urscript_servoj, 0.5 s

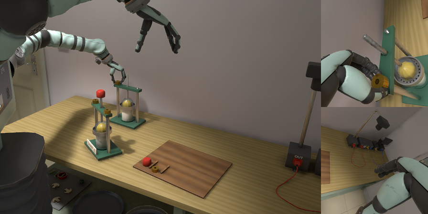R joints 128 56 -92 86 -109 92 -150, 509 -108 558, 0 0 -100, 100 0 0, 81, tips 13 -10 103, 18 89 104, 3 90 105. L joints 32 93 -49 66 134 -49 -19, 439 639 223, -1 0 -100, -100 4 1, 21, tips 13 -23 104, 20 -57 105, 5 -55 105. Torso joints 391. Base. Camera 368 -883 723, 18 90 -39, 98 -18 4
servoj([2.2331, 0.9743, -1.6056, 1.5090, -1.9049, 1.6092, -2.6191]) # right
rq_move(0) # right
set_thumb([0.013, -0.010, 0.103]) # right
set_index([0.018, 0.089, 0.104]) # right
set_middle([0.003, 0.090, 0.105]) # right
servoj([0.5580, 1.6273, -0.8561, 1.1487, 2.3445, -0.8490, -0.3339]) # left
rq_move(189) # left
set_thumb([0.013, -0.023, 0.104]) # left
set_index([0.020, -0.057, 0.105]) # left
set_middle([0.005, -0.055, 0.105]) # left
set_torso([0.391])
set_base([0.000, 0.000, 0.0000])

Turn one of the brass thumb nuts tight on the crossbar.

servoj([2.2339, 0.9775, -1.6055, 1.5129, -1.9051, 1.6095, -2.6182]) # right
servoj([0.5389, 1.5916, -0.7954, 1.0748, 2.4654, -0.9576, -0.5164]) # left
rq_move(236) # left
set_thumb([0.013, -0.032, 0.102]) # left
set_index([0.019, -0.051, 0.104]) # left
set_middle([0.005, -0.050, 0.104]) # left
set_base([0.000, 0.000, 0.0002])
